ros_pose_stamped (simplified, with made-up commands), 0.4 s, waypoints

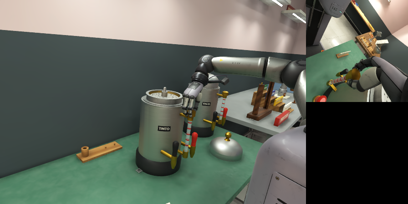R 477 -159 287, -1 -1 -100, -26 96 -1, 25, tips 13 21 104, 20 58 105, 5 59 106, -8 36 47. Base. Camera -13 345 525, 80 -53 -29, -53 -84 7
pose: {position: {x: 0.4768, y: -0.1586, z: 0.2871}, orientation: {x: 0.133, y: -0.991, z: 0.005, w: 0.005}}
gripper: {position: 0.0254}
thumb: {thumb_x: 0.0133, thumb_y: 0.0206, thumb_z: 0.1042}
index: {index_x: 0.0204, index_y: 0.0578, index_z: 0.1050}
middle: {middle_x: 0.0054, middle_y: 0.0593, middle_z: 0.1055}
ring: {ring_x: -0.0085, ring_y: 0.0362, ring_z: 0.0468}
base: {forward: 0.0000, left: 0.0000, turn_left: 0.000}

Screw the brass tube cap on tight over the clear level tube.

pose: {position: {x: 0.4779, y: -0.1569, z: 0.2891}, orientation: {x: -0.357, y: -0.934, z: 0.000, w: 0.001}}
gripper: {position: 0.0106}
thumb: {thumb_x: 0.0163, thumb_y: 0.0371, thumb_z: 0.0993}
index: {index_x: 0.0190, index_y: 0.0499, index_z: 0.1031}
middle: {middle_x: 0.0050, middle_y: 0.0493, middle_z: 0.1024}
ring: {ring_x: -0.0084, ring_y: 0.0353, ring_z: 0.0476}
base: {forward: 0.0000, left: -0.0001, turn_left: 0.000}
